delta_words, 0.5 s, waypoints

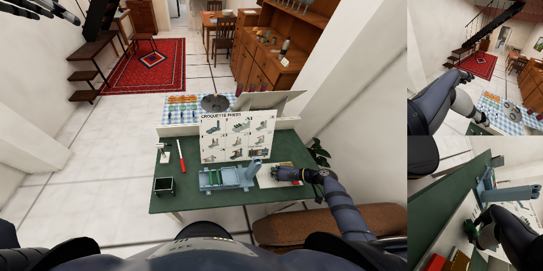R 397 720 304, -5 82 57, -100 0 -8, 8, tips 15 30 124, 16 61 125, 6 44 65, -10 41 58, -21 40 53. L -285 55 365, 46 65 61, 72 13 -68, 96, tips 15 12 123, 21 -106 124, 4 -106 125, -13 -107 122, -28 -104 102. Base. Head -1 52. Camera 1526, 0 78 62, 100 0 0

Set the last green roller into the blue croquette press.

R left 23 up 75 away 12 tipright 1 close 8t501515495i502484495m500501497r499502498l500501498 L right 0 B500500500
